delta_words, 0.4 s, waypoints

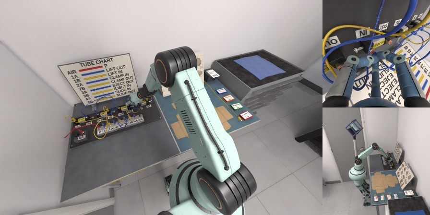R -247 631 517, -71 69 12, -68 -72 11, 0, tips 0 -2 139, 10 3 144, -10 3 144. Base. Head -20 53. Camera 709, 0 80 60, 100 0 0

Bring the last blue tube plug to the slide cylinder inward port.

R down 1 tipright 1t500491504i496501497m504500497 B500499500
